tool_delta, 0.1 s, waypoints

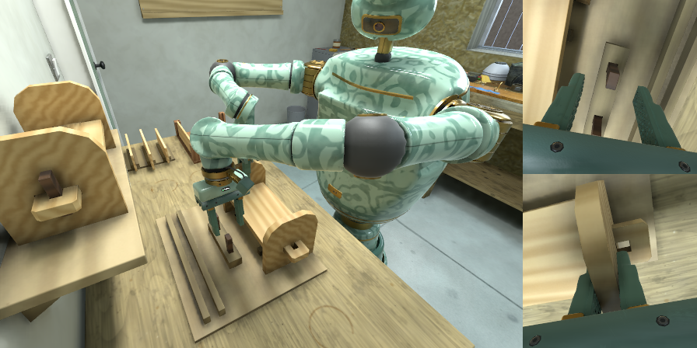R -49 437 637, 0 100 -2, -49 2 87, 16. L -76 440 439, 9 99 -13, -85 0 -52, 51. Base. Camera 555, 0 56 83, 100 0 0

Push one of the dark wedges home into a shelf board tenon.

R500500501500499500484 L497502505499501505500 B500500500
